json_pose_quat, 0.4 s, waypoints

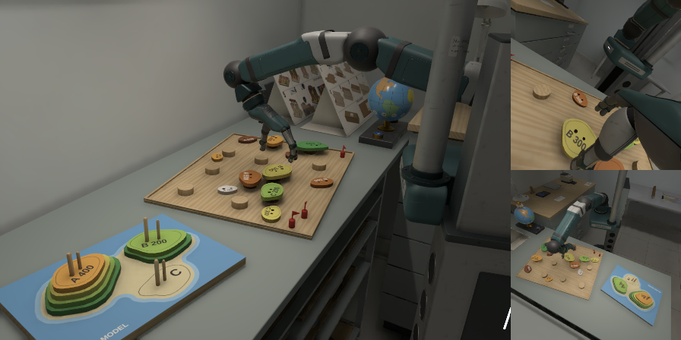R 242 518 91, 11 -7 -99, -45 -89 1, 91, tips 15 -6 124, 21 100 125, 4 100 125. Base. Camera -888 308 541, 89 21 -40, 25 -97 3
{"arm": {"position": [0.242, 0.518, 0.091], "rotation": [0.022, 0.971, -0.230, 0.062], "gripper": 0.091, "thumb": [0.015, -0.006, 0.124], "index": [0.021, 0.100, 0.125], "middle": [0.004, 0.100, 0.125]}, "base": [0.000, 0.000, 0.000]}

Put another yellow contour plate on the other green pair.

{"arm": {"position": [0.246, 0.516, 0.036], "rotation": [0.021, 0.969, -0.238, 0.068], "gripper": 0.092, "thumb": [0.015, -0.007, 0.124]}}
